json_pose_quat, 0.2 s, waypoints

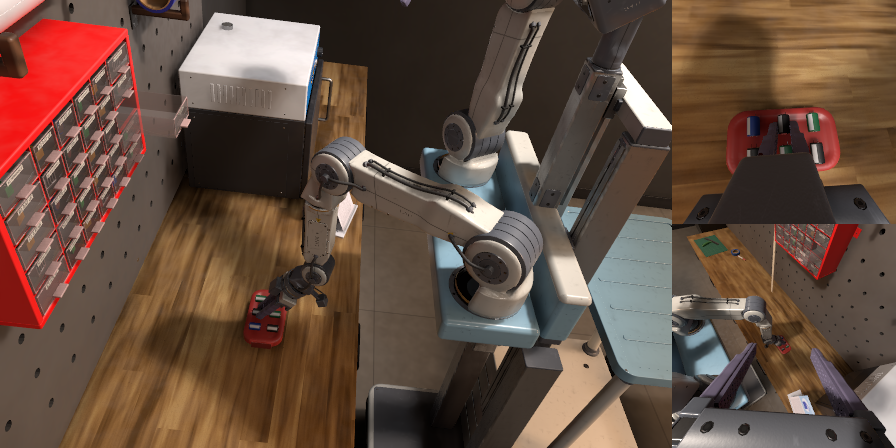R 508 -261 776, 42 54 -73, 79 -61 -1, 80. L 712 -26 43, 53 -10 -84, 0 -99 12, 17. Camera 581 851 1129, -2 -75 -66, -99 -6 10
{"right": {"position": [0.508, -0.261, 0.776], "rotation": [0.163, -0.836, -0.408, -0.328], "gripper": 0.080}, "left": {"position": [0.712, -0.026, 0.043], "rotation": [0.059, 0.959, 0.018, 0.277], "gripper": 0.017}}

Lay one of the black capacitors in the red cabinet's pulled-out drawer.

{"right": {"position": [0.508, -0.261, 0.777]}, "left": {"position": [0.712, -0.026, 0.049], "gripper": 0.012}}
